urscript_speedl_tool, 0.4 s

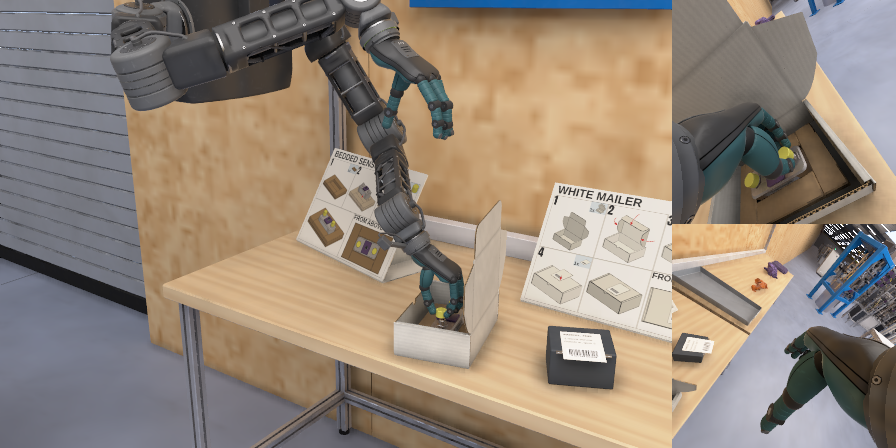R 124 231 1208, 0 100 0, 75 0 -66, 96, tips 15 -12 123, 21 106 124, 4 106 125, -13 107 122. L 205 674 1464, 0 100 0, -91 -1 42, 17, tips 16 -32 124, 21 -63 125, 4 -65 125, -13 -59 122. Base. Camera 758, -1 31 95, 100 2 0

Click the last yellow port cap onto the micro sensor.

speedl(in_tool([0.000, 0.000, 0.000, 0.00, 0.00, 0.00]), a=5) # right
rq_move(0) # right
set_thumb([0.000, 0.000, 0.000]) # right
set_index([0.000, 0.000, 0.000]) # right
set_middle([0.000, 0.000, 0.000]) # right
set_ring([0.000, 0.000, 0.000]) # right
speedl(in_tool([-0.005, -0.009, 0.025, 0.00, 0.00, 0.00]), a=5) # left
rq_move(251) # left
set_thumb([0.000, -0.003, 0.000]) # left
set_index([0.000, 0.005, -0.001]) # left
set_middle([0.000, 0.000, 0.000]) # left
set_ring([0.000, 0.000, 0.000]) # left
set_base([0.000, 0.000, 0.000])
